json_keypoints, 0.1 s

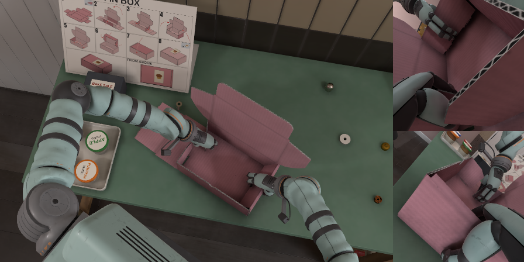R 453 -75 29, 0 4 -100, 3 100 4, 35, tips 13 18 104, 18 65 105, 4 66 105. L 481 137 15, 22 6 -97, -34 94 -2, 0, tips 15 -35 103, 17 -45 104, 5 -44 103. Base. Camera 69 -109 1347, 30 21 -93, 57 -82 0
{"right": {"points": [452.4, -79.4, 148.5, 451.9, -102.3, 27.5, 453.5, -47.1, 29.7], "thumb": [13.1, 17.8, 103.9], "index": [17.6, 65.3, 105.3], "middle": [3.7, 66.0, 104.8]}, "left": {"points": [455.4, 129.5, 131.7, 478.0, 146.5, 14.7, 484.9, 127.7, 15.0], "thumb": [14.5, -35.0, 102.6], "index": [17.1, -44.7, 103.6], "middle": [4.5, -43.7, 103.2]}, "base": [0.0, 0.0, 0.000]}

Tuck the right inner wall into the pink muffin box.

{"right": {"points": [453.6, -83.6, 148.1, 453.1, -99.0, 27.1, 454.4, -55.0, 29.5], "thumb": [13.1, 25.3, 103.0], "index": [17.6, 59.4, 104.3], "middle": [3.7, 62.7, 104.1]}, "left": {"points": [456.8, 131.4, 118.6, 478.9, 149.4, 1.6, 485.8, 130.7, 1.8], "thumb": [15.5, -52.5, 94.4], "index": [17.0, -33.2, 98.5], "middle": [4.0, -38.7, 101.3]}, "base": [0.0, 0.1, 0.000]}
